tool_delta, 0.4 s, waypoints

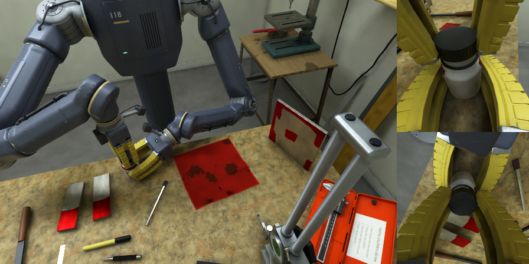R -261 561 438, 0 100 0, 65 0 -76, 35. L -271 619 433, -79 26 -56, -58 0 82, 49. Camera 1549, -5 72 69, 100 7 0

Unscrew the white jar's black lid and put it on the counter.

R494509477500500508494 L500500500500500500530
